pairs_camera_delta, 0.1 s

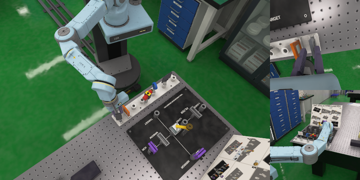R -87 112 856, 18 70 69, -79 52 -33, 22. Camera 860, 3 -50 -87

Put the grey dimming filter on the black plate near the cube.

position x=+2 y=+4 z=+8 rotation rx=+0.0 ry=+0.0 rz=+0.0 grip=-22
